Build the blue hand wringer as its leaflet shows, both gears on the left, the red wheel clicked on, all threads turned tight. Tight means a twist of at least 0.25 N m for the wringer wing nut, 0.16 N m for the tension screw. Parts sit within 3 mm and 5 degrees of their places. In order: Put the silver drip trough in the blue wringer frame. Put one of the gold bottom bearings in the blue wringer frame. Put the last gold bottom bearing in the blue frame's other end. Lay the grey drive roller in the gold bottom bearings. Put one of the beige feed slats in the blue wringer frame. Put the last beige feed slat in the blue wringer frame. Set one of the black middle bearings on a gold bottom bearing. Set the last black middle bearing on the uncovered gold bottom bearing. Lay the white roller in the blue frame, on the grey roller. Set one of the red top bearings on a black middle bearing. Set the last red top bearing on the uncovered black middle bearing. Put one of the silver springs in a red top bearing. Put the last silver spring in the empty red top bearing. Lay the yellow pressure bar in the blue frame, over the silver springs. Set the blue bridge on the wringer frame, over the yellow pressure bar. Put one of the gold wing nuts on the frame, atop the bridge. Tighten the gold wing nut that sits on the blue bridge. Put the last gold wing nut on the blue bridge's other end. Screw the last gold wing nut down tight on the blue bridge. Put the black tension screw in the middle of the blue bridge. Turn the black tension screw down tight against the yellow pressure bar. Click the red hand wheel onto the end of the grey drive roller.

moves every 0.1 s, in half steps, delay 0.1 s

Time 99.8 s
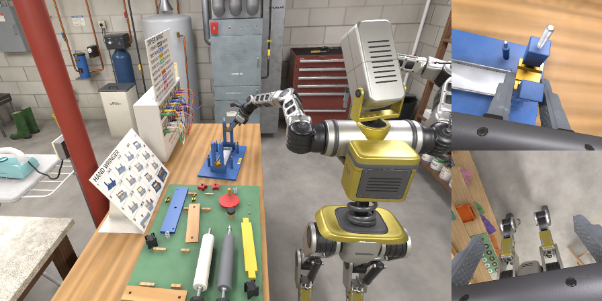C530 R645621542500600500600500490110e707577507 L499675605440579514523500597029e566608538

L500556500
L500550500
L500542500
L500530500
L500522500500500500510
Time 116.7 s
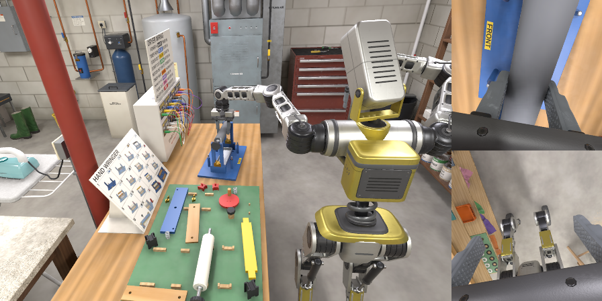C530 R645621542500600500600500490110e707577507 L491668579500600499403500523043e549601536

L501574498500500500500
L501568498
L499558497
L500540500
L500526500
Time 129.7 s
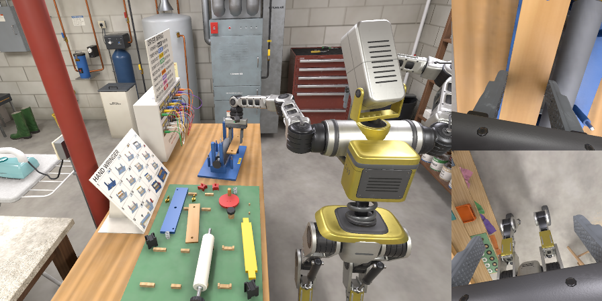C530 R645621542500600500600500490110e707577507 L507681576495598479403500523047e561614538

L500522500
hold
hold
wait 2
L497504501
L496508500
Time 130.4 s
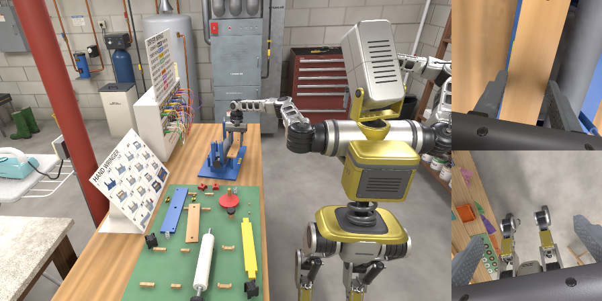C530 R645621542500600500600500490110e707577507 L507684576495598479403500523047e561616538

L496510500501498498500
L497510501
L498512499500500500500
L501512498
L501512498
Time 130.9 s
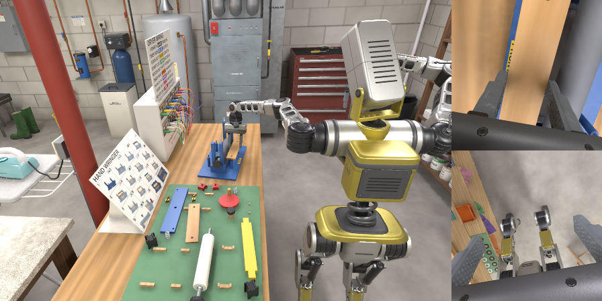C530 R645621542500600500600500490110e707577507 L506686576496598480403500522047e559617538

L500512500
L500510500
hold
hold
L500500500500500500510
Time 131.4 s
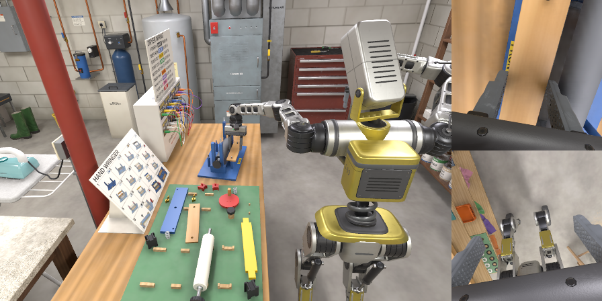C530 R645621542500600500600500490110e707577507 L506689576496598480403500523047e559619538

L500500500500500500507
hold
L500488500
L500472500
L501450494
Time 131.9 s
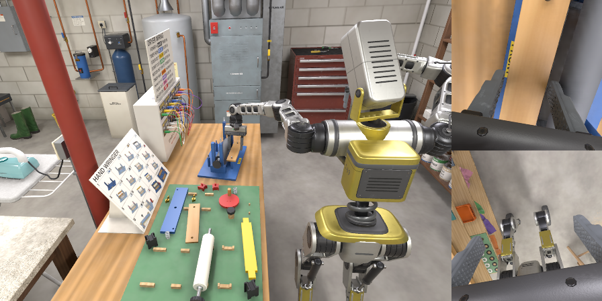C530 R645621542500600500600500490110e707577507 L506688576496598480403500523054e559618538

L501434485503498499500
L506442458505498498500e547446496
L513464423507496499512
L515486402507496499500
L514500395507494499500
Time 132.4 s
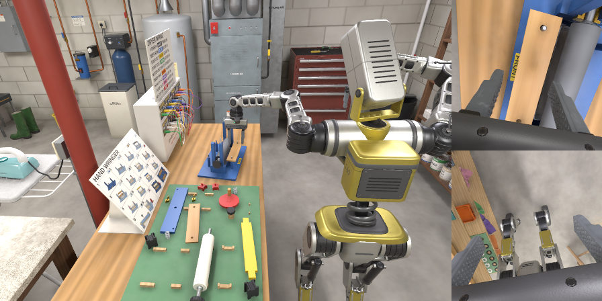C530 R645621542500600500600500490110e707577507 L508675567497599484402500521066e569607537

L509510392508494497500
L500514392508496497500
L489514392508496497500e495480497
L479516394508494497500e474480502
L471518397510492498500
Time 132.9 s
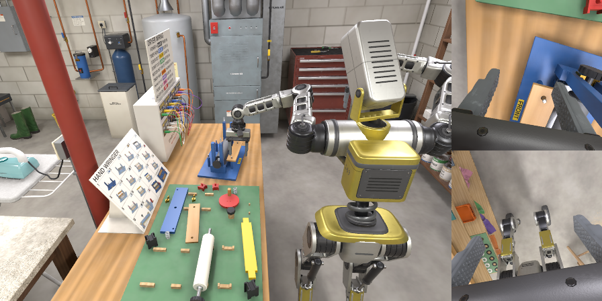C530 R645621542500600500600500490110e707577507 L508677535499600493401500516066e576600535

L464518400510494498500
L461518403510494498500
L455518404510494498500
L450518406509494500500
L449520408509494500500
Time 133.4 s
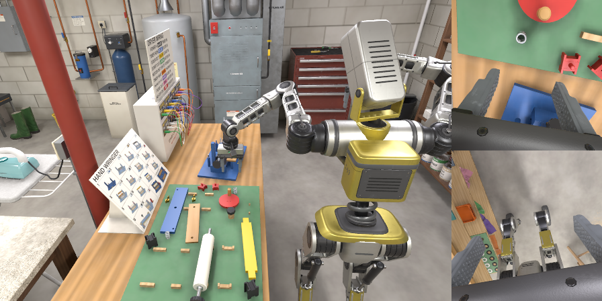C530 R645621542500600500600500490110e707577507 L499682511501600503401500510066e559599537

L449520408512494499500
L446520409512494499500
L446520409509494500500
L446518409509494500500
L446518409511496501500
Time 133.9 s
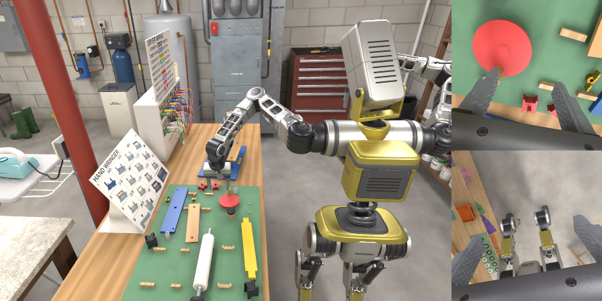C530 R645621542500600500600500490110e707577507 L484687486501599512400500504066e527603529

L446520409511494501500
L446520409509494500500
L446518409509494500500
L448518410509494500500
L451518413509496500500
